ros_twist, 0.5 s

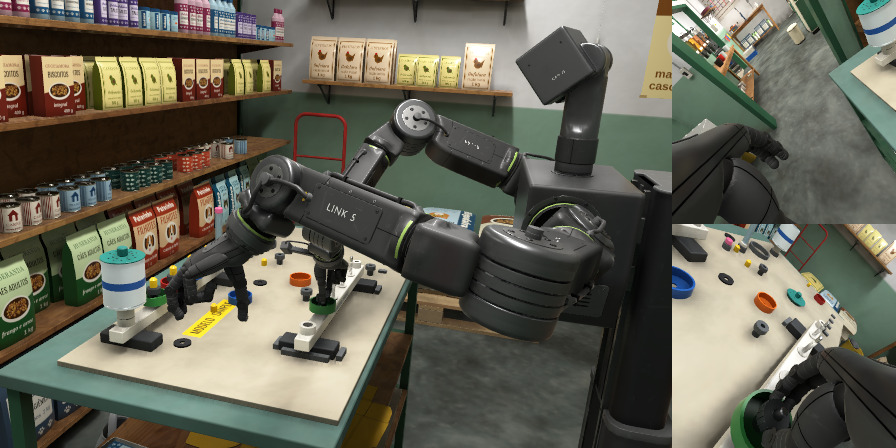R 500 -70 102, 0 -1 -100, 9 -100 1, 19, tips 11 20 104, 20 52 105, 6 52 106, -8 36 47, -18 35 43. L 529 409 265, 0 0 -100, -98 -21 0, 69, tips 13 2 105, 20 -80 105, 5 -80 105, -8 -33 55, -18 -33 50. Base. Camera 207 1061 598, 23 -93 -28, -97 -25 5

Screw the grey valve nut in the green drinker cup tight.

right_twist: {linear: {x: 0.002, y: -0.002, z: 0.000}, angular: {x: 0.02, y: 0.01, z: 1.00}}
right_gripper: {position: 0.023}
right_thumb: {thumb_x: -0.013, thumb_y: -0.050, thumb_z: 0.016}
right_index: {index_x: 0.004, index_y: 0.027, index_z: 0.008}
right_middle: {middle_x: 0.002, middle_y: 0.027, middle_z: 0.011}
right_ring: {ring_x: 0.000, ring_y: 0.000, ring_z: 0.000}
right_little: {little_x: 0.000, little_y: 0.000, little_z: 0.000}
left_twist: {linear: {x: 0.001, y: 0.001, z: -0.001}, angular: {x: 0.00, y: 0.00, z: 0.00}}
left_gripper: {position: 0.069}
left_thumb: {thumb_x: 0.000, thumb_y: 0.000, thumb_z: 0.000}
left_index: {index_x: 0.000, index_y: 0.000, index_z: 0.000}
left_middle: {middle_x: 0.000, middle_y: 0.000, middle_z: 0.000}
left_ring: {ring_x: 0.000, ring_y: 0.000, ring_z: 0.000}
left_little: {little_x: 0.000, little_y: 0.000, little_z: 0.000}
cmd_vel: {linear: {x: 0.000, y: 0.000}, angular: {z: 0.000}}
